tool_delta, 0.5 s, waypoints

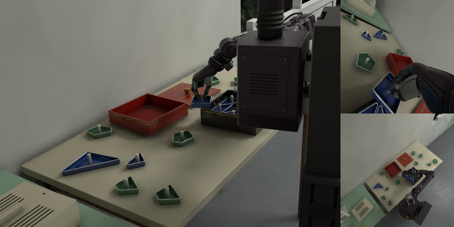R 76 550 1417, -5 100 0, -100 -5 1, 5, tips 13 30 105, 20 49 106, 5 48 105, -8 35 51, -18 34 46. Base. Camera 673, -3 40 92, 100 8 0

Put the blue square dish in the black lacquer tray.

R422321495500502465495t500506498i499496499m500496498r500500500l500500500 B500500500
